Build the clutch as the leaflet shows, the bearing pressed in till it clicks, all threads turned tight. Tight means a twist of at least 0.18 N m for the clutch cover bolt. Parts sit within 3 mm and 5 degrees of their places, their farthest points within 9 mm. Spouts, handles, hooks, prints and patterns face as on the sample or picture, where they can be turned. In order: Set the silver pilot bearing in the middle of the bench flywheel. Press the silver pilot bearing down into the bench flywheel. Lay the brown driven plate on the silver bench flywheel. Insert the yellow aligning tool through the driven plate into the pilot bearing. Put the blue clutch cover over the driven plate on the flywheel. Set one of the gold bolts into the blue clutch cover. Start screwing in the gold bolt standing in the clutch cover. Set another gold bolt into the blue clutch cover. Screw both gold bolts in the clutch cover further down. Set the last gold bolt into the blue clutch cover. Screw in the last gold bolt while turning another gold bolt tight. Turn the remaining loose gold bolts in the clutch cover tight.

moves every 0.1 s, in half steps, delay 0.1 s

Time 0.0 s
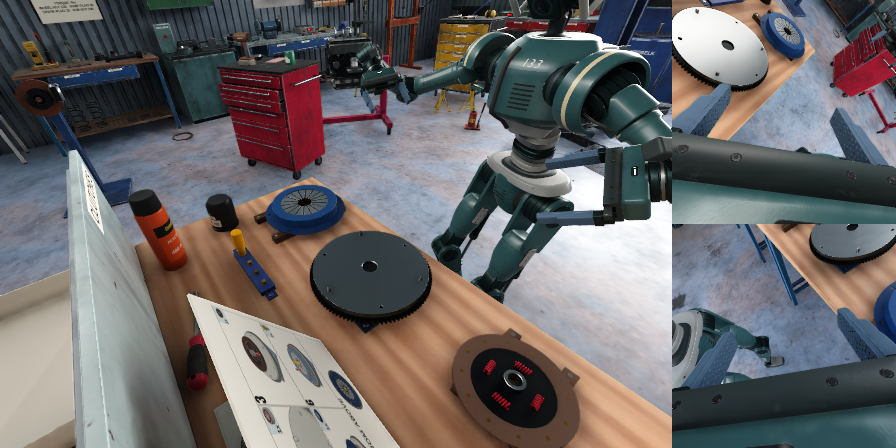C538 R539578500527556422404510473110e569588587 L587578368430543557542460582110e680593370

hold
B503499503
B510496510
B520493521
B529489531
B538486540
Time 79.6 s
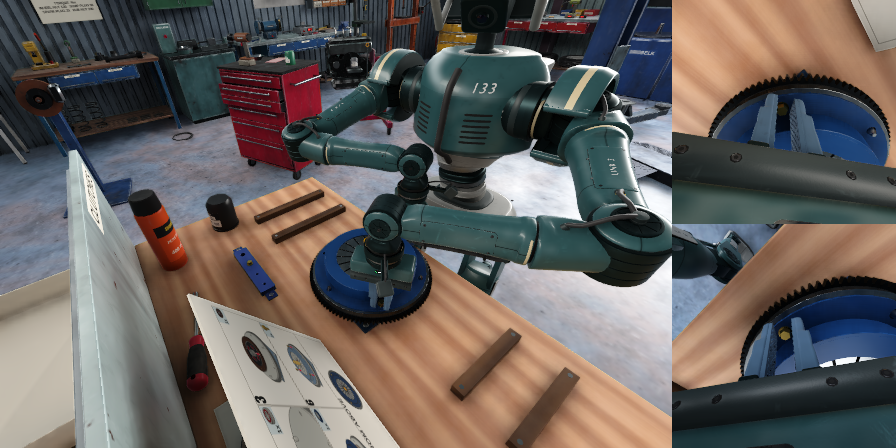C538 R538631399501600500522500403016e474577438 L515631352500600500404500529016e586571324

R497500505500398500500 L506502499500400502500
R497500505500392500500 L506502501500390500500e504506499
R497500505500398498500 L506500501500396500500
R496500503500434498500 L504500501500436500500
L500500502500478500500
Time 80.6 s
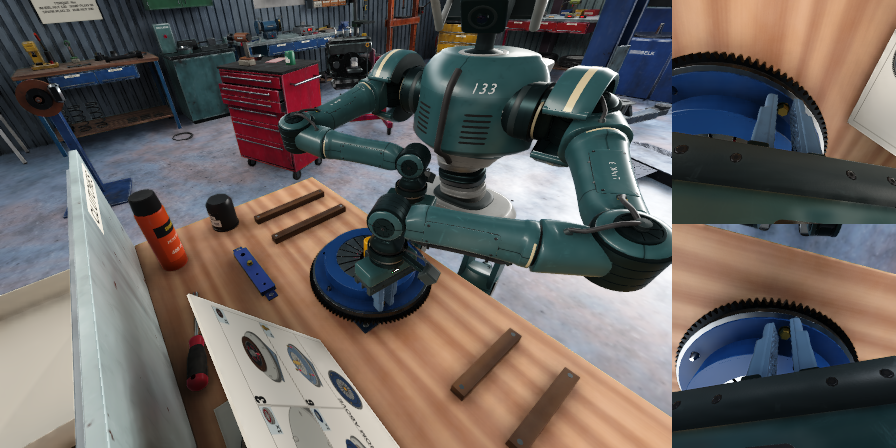C538 R537631400501600500585499447011e472572438 L517631352499600500412499453012e587573324

R503500495500600500500 L494500499500600498500
R503500493500606500500 L494500499500606498500
R501500494500600500500 L494500501500600500500
R499500496500562500500 L496500501500562500500
hold
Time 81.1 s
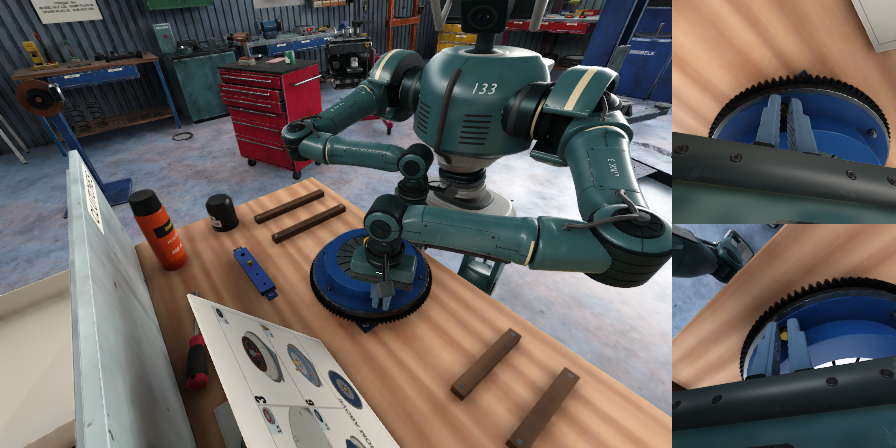C538 R538631398501600500513499401010e474577438 L515632352499600500408499539010e586571324

hold
R500500500500500500500
hold
R500500500500496500510 L500500500500496500510
R498500502500474500506 L502500500500474500506
R498500502500446500500 L504500499500446500500
R499500504500418500500 L504500499500418500500e502500500
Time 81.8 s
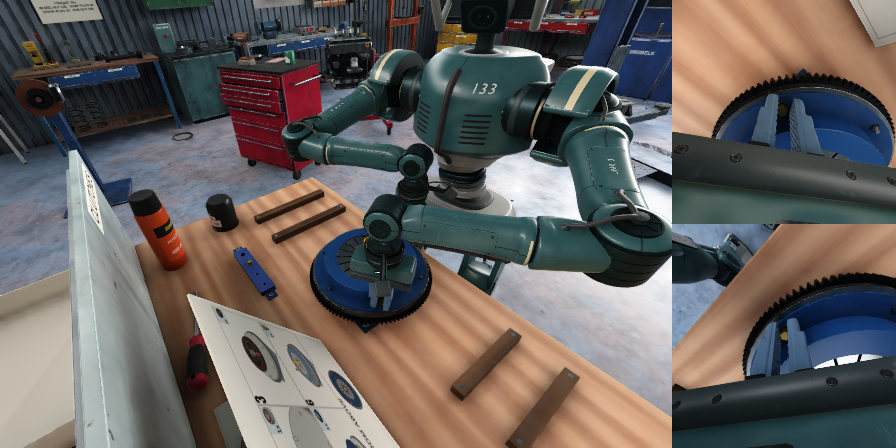C538 R538631398501600500513499401010e473577438 L515631352499600500408499539015e586571324

R497500505500398500500 L504500499500400502500
R497500505500390500500 L506500501500392502500
R496500503498398500500 L507502503500396500500
R496500503498436500500 L502500502500434500500
R498500502500476500500 L500500502
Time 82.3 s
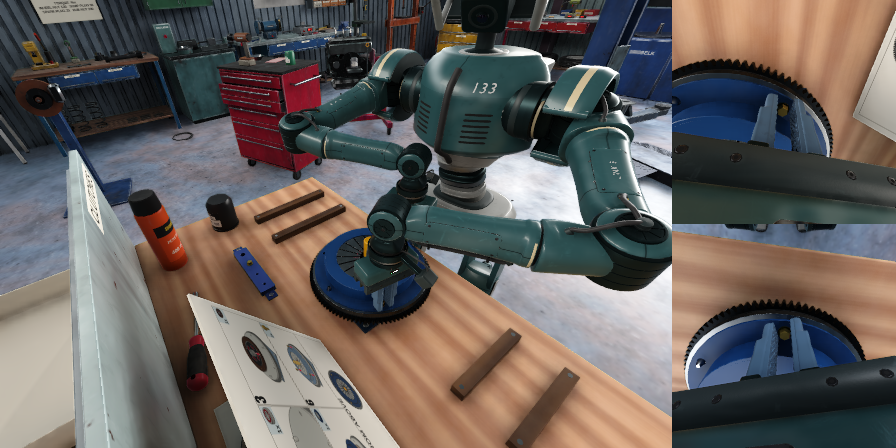C538 R537631399500600500588500452016e472571437 L517631352499600500415499448016e587573324

R500500500
L500500500500500500500
hold
L500500500
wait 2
R502500500500530500484 L498500498500530500484
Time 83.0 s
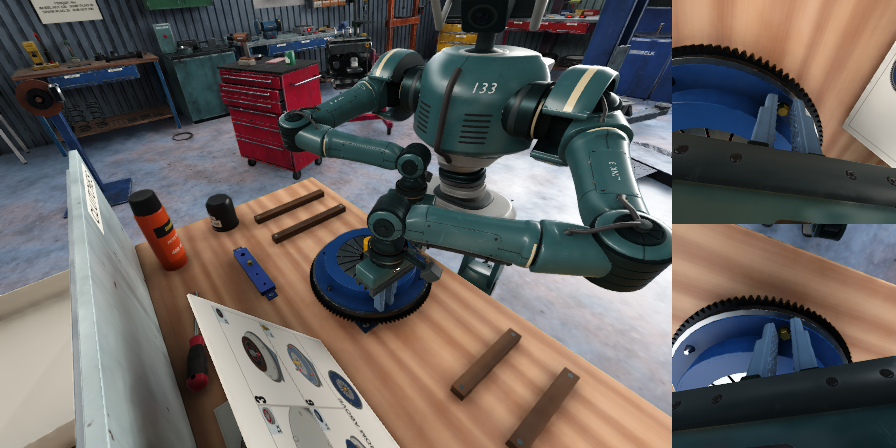C538 R537631400500600500592500461016e472570437 L517631353500600500420499440016e588574324

R504500497502564500500 L498500498500562500500
R504500497502586500500 L496500499500586498500
R503500495500600500500 L494500499500600498500
R503500495500606500500e505532505 L494500499500606500500
R501500496500600500500 L494500501500600500500
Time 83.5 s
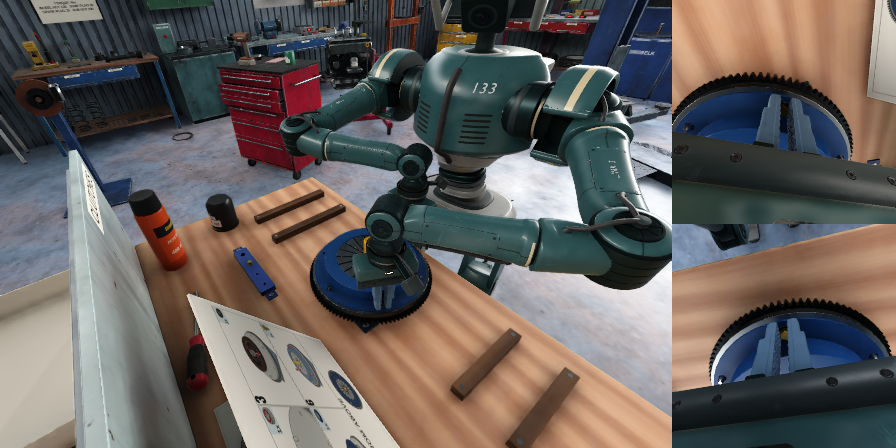C538 R538631399500600500554500416010e473574438 L516632352500600500400500496010e587572324

R502500498500562500500 L496500501500562500500
L498500500500522500500
R500500500
R500500500500500500500
R500500500500496500510 L500500500500494500510
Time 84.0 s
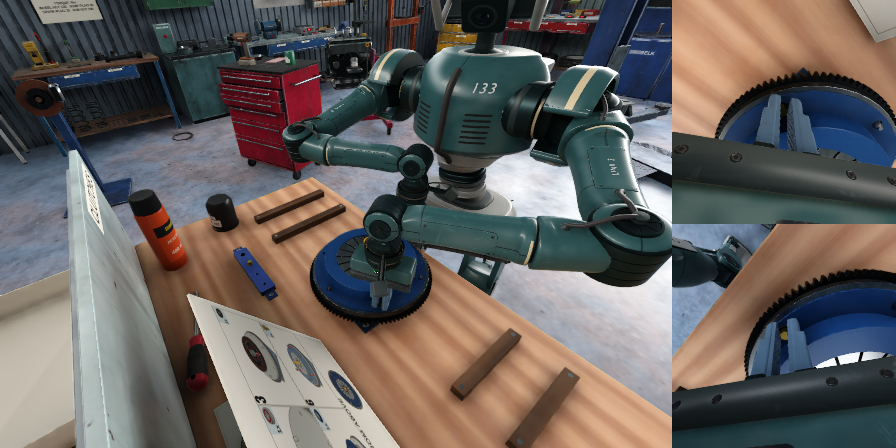C538 R538631398500600500509500400010e474578438 L515632352499600500410499543010e586571324

R500500502500474500506 L502500500500472500506
R500500502500446500500 L504500499500446500500
R499500504500418500500 L504500499500420500500e502502500
R497500505500400500500 L506500499500400502500
R497500505500392498500 L506500501500390502500
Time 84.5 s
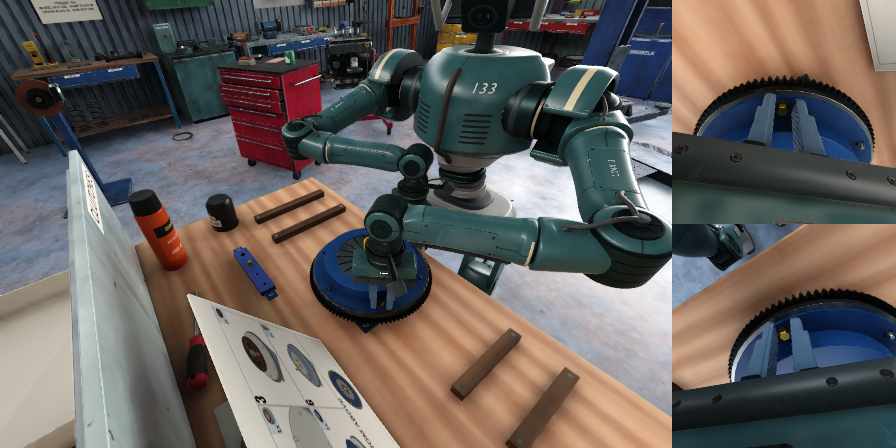C538 R538631399500600500545500411016e473575438 L516632352500600500400500506019e586572324

R497500505500396498500 L507500503500396500500
R496500503500434500500 L502500502500436500500
L500500502500478500500
L500500500
R502500500500500500500 L500500500500500500500
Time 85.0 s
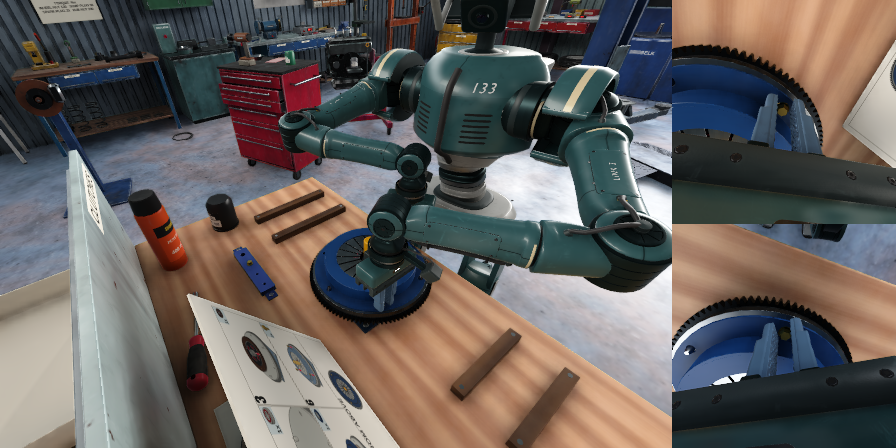C538 R537631400501600501592500461016e472571438 L517631352500600500420499440016e588574324

hold
R500500500500506500484 L500500500500506500484
R500500500500530500500 L498500498500530500500
R502500498500558500500 L496500499500558500500
R503500495500584500500 L496500499500584500500
R503500495500602500500 L494500499500602498500
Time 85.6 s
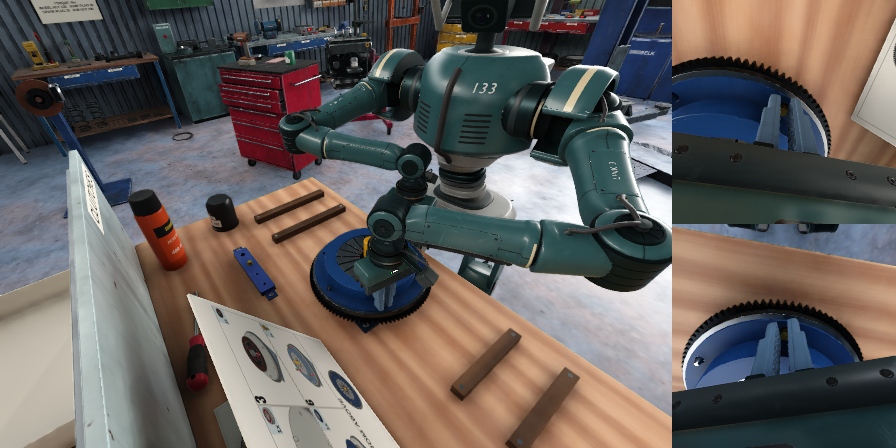C538 R538631400501600500581500441010e473572438 L517632352499600500409499459010e587573324

R503500493500606500500 L494500499500606498500e492484499
R501500494500598500500 L494500501500598500500
R499500496500562500500 L496500501500562500500
hold
hold
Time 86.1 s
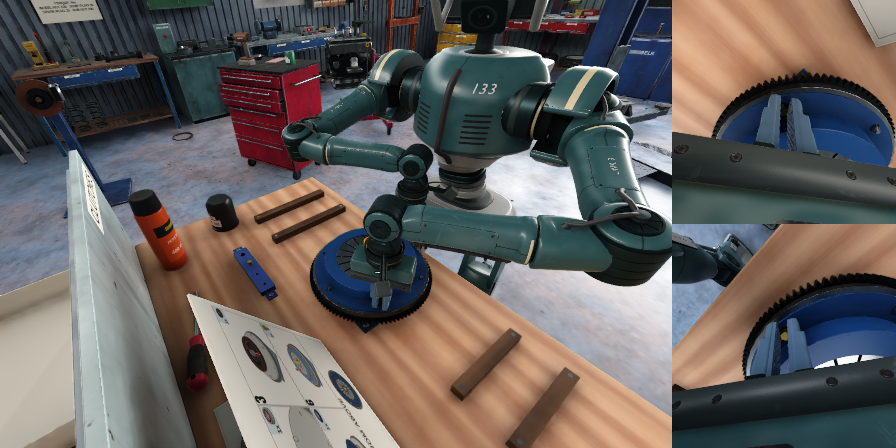C538 R538631398501600499510499401010e474578438 L515632352500600500409499541010e586570324

hold
R498500502500474500510 L502500500500474500510
R498500502500444500506 L504500499500444500506
R499500504500418500500 L504500499500418500500
R499502506500398500500 L506500499500398500500
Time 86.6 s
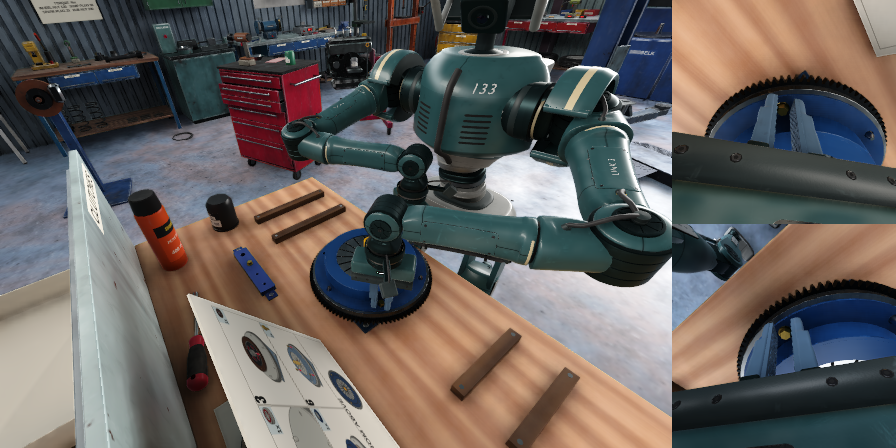C538 R538631399501600500529499404016e473576438 L516632352500600500403500523015e586571324

R497500505498390500500 L506500501500390502500
R496500503500396498500 L504500501500396502500
R498500502500436500500 L504500501500436500500
R500500502500478500500 L502502502500478500500
L500502500500496500500
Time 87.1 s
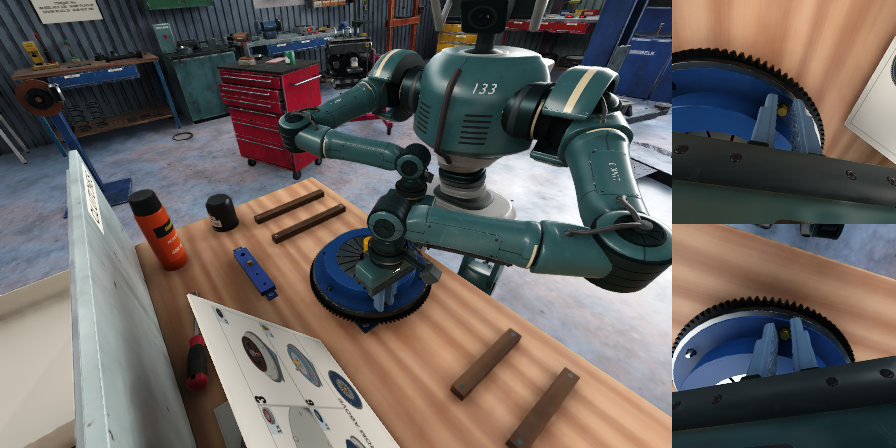C538 R537631400501600500591499460016e472571438 L517631352499600500419499441016e588574324

R500500500500500500500 L498500500
hold
hold
hold
R500500498500530500484 L500500500500530500484
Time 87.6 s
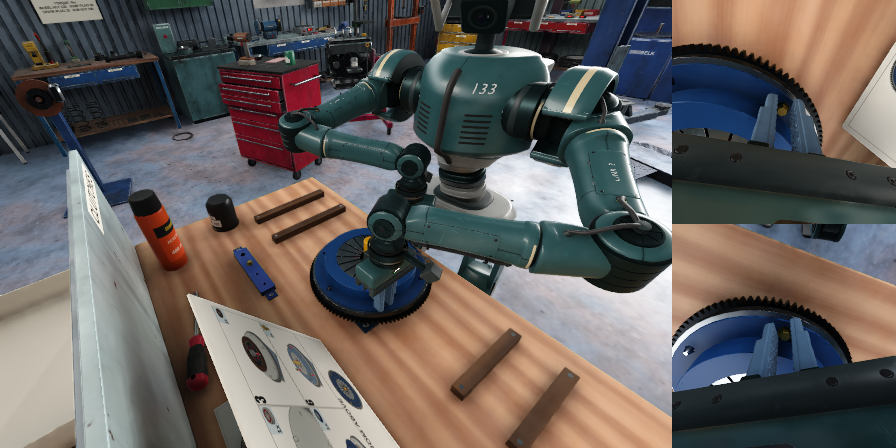C538 R537631400501600500592499461016e472571438 L517632352499600500420499440016e588574324

R502500498500562500500 L498500498500564500500
R504500497500586500500 L495500497500586498500e496484499
R503500495502600500500 L494500499500600498500
R503500495502606500500 L494500501500606500500
R501500496500600502500 L494500501500600500500
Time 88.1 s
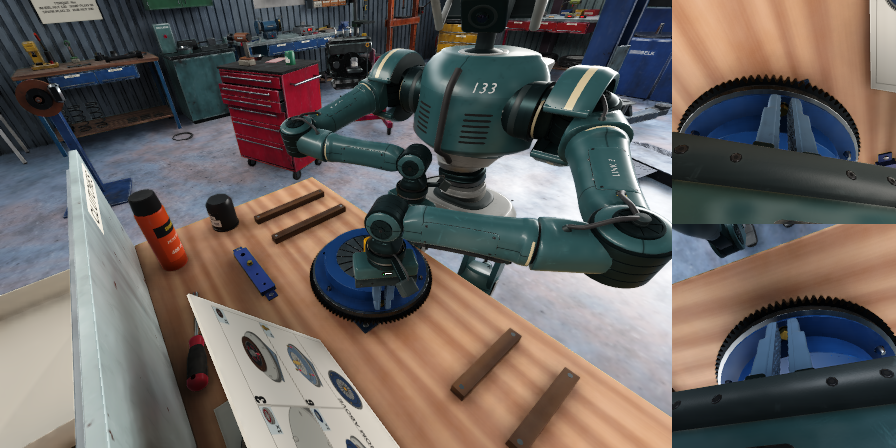C538 R538631399501600500545500411010e473574438 L516632352500600500400500506010e587572324

R502500498500562500500 L496500501500562500500
R500500498500522500500
R500500500 L500500500500502500500
hold
R500500500500494500510 L500500500500496500510
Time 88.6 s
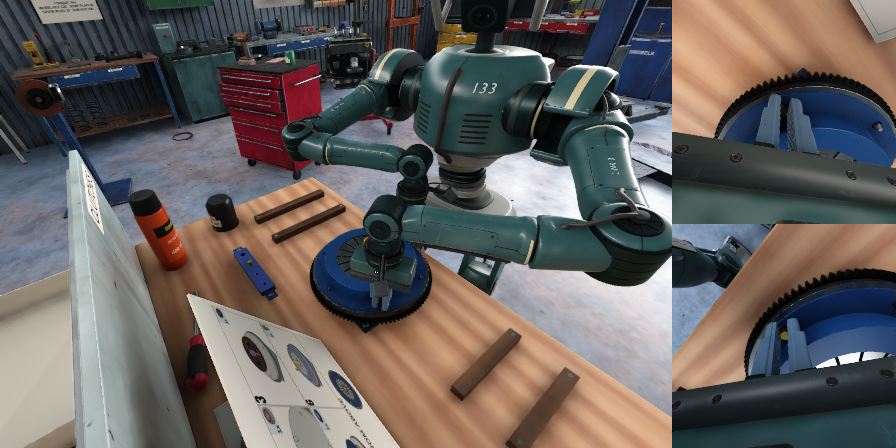C538 R538631398500600500508499400010e474577438 L515632352500600500409499542010e586571324

R500500502500472500506 L502500500500474500506
R500500502500446500500 L504500499500446500500
R499500504500420500500 L506500499500420500500
R497500505500400498500 L506500499500400502500
R495498505500390498500 L506500501500390502500
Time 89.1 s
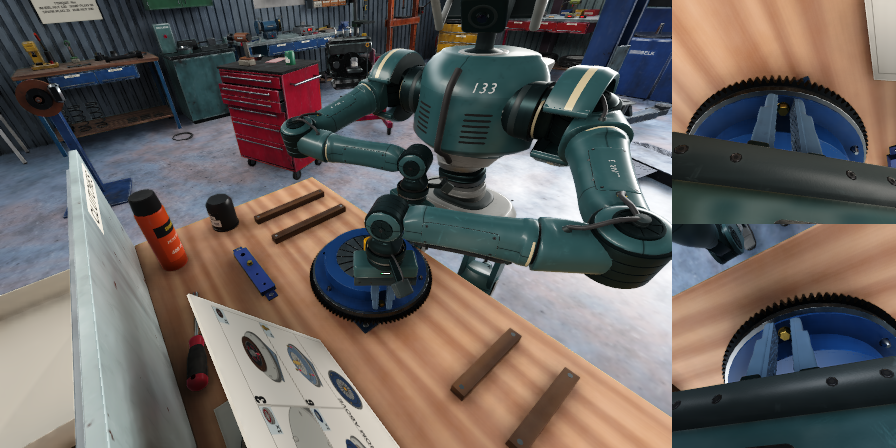C538 R538631399500600500554500416016e473574438 L516632352500600500400500496016e587572324

R497498505500396500500 L505500503500396500500e502504500
R498500502500436500500 L502502502500436500500
R500500500500478500500 L500500502500478500500
hold
R500500500 L500500500
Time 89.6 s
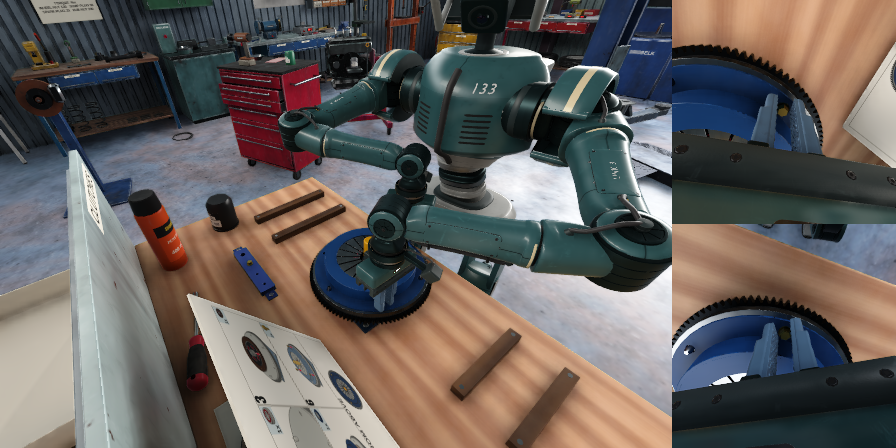C538 R537631400501600500592500461016e472570437 L517632353499600500420499440016e588573324

R500500500500506500484 L500500498500506500484
R500500500500530500500 L498500498500530500500
R502500498500558500500 L498500498500558500500
R504500497500584500500 L496500499500584498500
R503500495500600500500e505526503 L494500499500600498500
